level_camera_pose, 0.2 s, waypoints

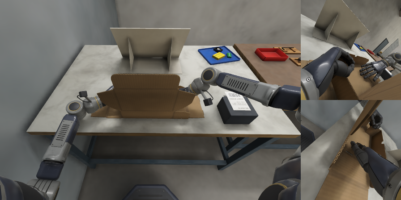R 142 552 403, 4 100 1, -100 4 5, 30, tips 56 104 74, 27 144 97, 4 153 102, -18 145 98, -40 123 85. L -101 472 427, 98 22 -5, -8 14 -99, 0, tips 18 -45 120, 23 -56 124, 6 -54 123, -10 -43 56, -22 -41 51. Base. Head 0 50. Camera 1326, 0 76 64, 100 0 0
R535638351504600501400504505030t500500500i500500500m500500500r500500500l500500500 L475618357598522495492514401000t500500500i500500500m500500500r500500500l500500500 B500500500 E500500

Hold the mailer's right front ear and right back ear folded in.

R537640350509600499401509505015m500480518l501500499 L477620357598521496493514401012t498512504i500497502m499494502r500502505l501501503 E501496
